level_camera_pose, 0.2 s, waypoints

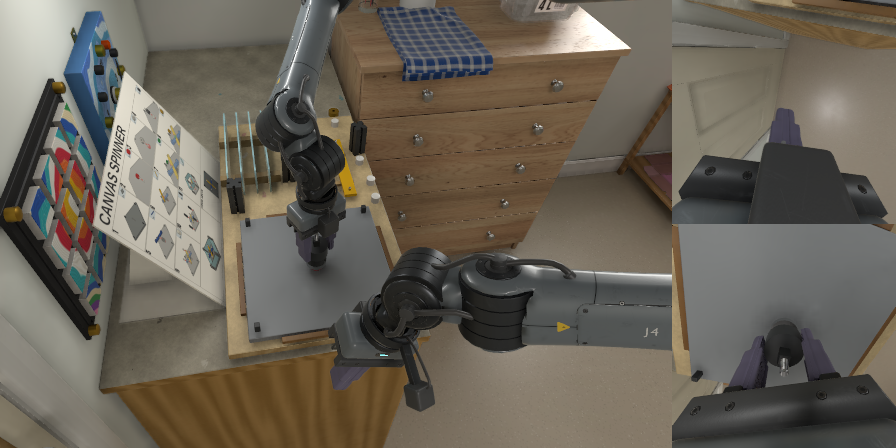R -11 686 555, 0 100 0, 80 0 60, 43. L 31 607 267, -37 93 -7, 91 37 18, 0. Base. Camera 1572, 3 74 67, 100 -4 0
R497671389500600500580500560043 L508652317463593493591537518000 B500500500

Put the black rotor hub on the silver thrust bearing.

R497672389500600500580500560033
